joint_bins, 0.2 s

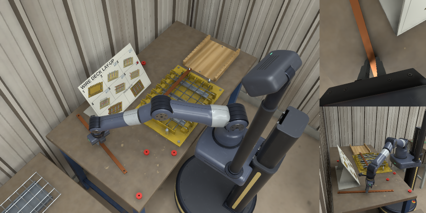R joints -39 79 28 -8 67 54, 613 414 855, 17 -4 -99, -21 -98 0, 20. Torso joints 551. Base. Camera -95 801 2220, 35 -46 -81, -80 -61 0

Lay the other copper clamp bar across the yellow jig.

128 124 129 128 130 128 0 128 128 128 128
